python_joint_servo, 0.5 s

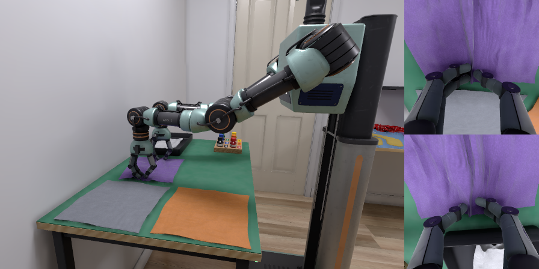R joints 47 -13 45 -9 -92 11, 634 -107 17, 1 0 -100, 100 -2 1, 22, tips 0 -16 146, 12 15 147, -12 31 147. L joints 49 -14 40 -9 -90 9, 637 99 14, 0 0 -100, -100 2 0, 4, tips 0 12 142, 12 -9 144, -12 -10 144. Torso joints 669. Base. Camera 277 850 386, 16 -96 -24, -98 -17 2
right.servo_j([0.819, -0.236, 0.787, -0.165, -1.609, 0.190])
right.gripper.move(0.022)
right.move_thumb(0.000, -0.016, 0.146)
right.move_index(0.012, 0.015, 0.147)
right.move_middle(-0.012, 0.031, 0.147)
left.servo_j([0.858, -0.241, 0.705, -0.160, -1.575, 0.163])
left.gripper.move(0.004)
left.move_thumb(0.000, 0.012, 0.142)
left.move_index(0.012, -0.009, 0.144)
left.move_middle(-0.012, -0.010, 0.144)
torso.move(0.669)
base.move(0.000, 0.000, 0.000)

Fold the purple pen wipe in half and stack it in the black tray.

right.servo_j([0.830, -0.232, 0.753, -0.159, -1.591, 0.192])
right.gripper.move(0.000)
right.move_thumb(0.000, -0.006, 0.146)
right.move_index(0.012, 0.005, 0.147)
right.move_middle(-0.012, 0.030, 0.147)
left.servo_j([0.870, -0.239, 0.671, -0.155, -1.558, 0.165])
left.gripper.move(0.016)
left.move_thumb(0.000, 0.021, 0.146)
left.move_index(0.012, -0.017, 0.146)
left.move_middle(-0.012, -0.008, 0.147)
